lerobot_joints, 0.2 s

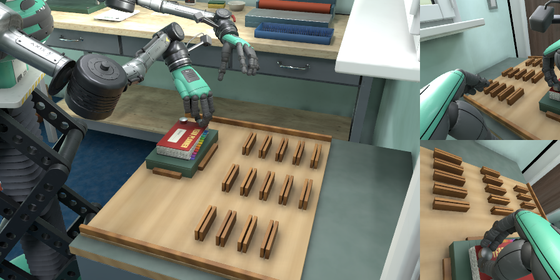R joints 61 16 -79 92 27 -115 123, 473 -50 87, 4 -1 -100, 52 -85 3, 15, tips 16 30 124, 24 59 125, 6 62 125, -10 42 59, -22 41 53. L joints 62 39 -67 57 141 -60 -63, 573 129 137, -14 -61 -78, -55 71 -45, 96, tips 15 12 123, 21 -106 124, 4 -106 125, -13 -107 122, -28 -104 102. Torso joints 324. Base. Camera 446 -974 580, 5 86 -52, 100 -6 0
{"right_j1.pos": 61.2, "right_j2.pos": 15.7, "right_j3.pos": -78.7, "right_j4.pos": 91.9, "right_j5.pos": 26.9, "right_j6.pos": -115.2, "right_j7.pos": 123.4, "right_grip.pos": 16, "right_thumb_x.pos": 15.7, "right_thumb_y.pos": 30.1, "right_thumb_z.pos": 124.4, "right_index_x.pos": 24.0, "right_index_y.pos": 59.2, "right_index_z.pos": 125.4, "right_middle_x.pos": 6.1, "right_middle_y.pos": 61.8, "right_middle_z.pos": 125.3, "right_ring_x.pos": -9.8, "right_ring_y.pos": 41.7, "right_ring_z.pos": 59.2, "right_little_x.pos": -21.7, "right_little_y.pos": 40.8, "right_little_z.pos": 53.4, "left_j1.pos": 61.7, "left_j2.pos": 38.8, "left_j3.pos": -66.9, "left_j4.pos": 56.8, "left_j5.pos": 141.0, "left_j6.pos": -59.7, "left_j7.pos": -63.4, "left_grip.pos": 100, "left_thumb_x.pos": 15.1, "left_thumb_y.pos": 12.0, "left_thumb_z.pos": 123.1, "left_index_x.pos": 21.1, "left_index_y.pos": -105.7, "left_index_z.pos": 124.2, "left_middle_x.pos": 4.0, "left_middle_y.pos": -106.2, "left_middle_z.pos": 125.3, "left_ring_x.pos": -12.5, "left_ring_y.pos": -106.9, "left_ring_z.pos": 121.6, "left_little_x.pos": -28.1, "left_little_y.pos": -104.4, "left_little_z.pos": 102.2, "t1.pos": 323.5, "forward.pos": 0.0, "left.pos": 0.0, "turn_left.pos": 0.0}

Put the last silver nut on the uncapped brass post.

{"right_j1.pos": 63.3, "right_j2.pos": 15.1, "right_j3.pos": -81.0, "right_j4.pos": 90.8, "right_j5.pos": 29.8, "right_j6.pos": -115.3, "right_j7.pos": 124.0, "right_grip.pos": 17, "right_thumb_x.pos": 16.2, "right_thumb_y.pos": 29.6, "right_thumb_z.pos": 124.5, "right_index_x.pos": 24.0, "right_index_y.pos": 60.7, "right_index_z.pos": 125.3, "right_middle_x.pos": 6.0, "right_middle_y.pos": 62.8, "right_middle_z.pos": 125.4, "right_ring_x.pos": -9.9, "right_ring_y.pos": 41.4, "right_ring_z.pos": 58.2, "right_little_x.pos": -21.7, "right_little_y.pos": 41.3, "right_little_z.pos": 52.8, "left_j1.pos": 61.7, "left_j2.pos": 38.9, "left_j3.pos": -66.9, "left_j4.pos": 56.9, "left_j5.pos": 141.0, "left_j6.pos": -59.7, "left_j7.pos": -63.4, "left_grip.pos": 100, "left_thumb_x.pos": 15.1, "left_thumb_y.pos": 12.0, "left_thumb_z.pos": 123.1, "left_index_x.pos": 21.1, "left_index_y.pos": -105.7, "left_index_z.pos": 124.2, "left_middle_x.pos": 4.0, "left_middle_y.pos": -106.2, "left_middle_z.pos": 125.3, "left_ring_x.pos": -12.5, "left_ring_y.pos": -106.9, "left_ring_z.pos": 121.6, "left_little_x.pos": -28.1, "left_little_y.pos": -104.4, "left_little_z.pos": 102.2, "t1.pos": 323.8, "forward.pos": 0.0, "left.pos": 0.0, "turn_left.pos": 0.0}
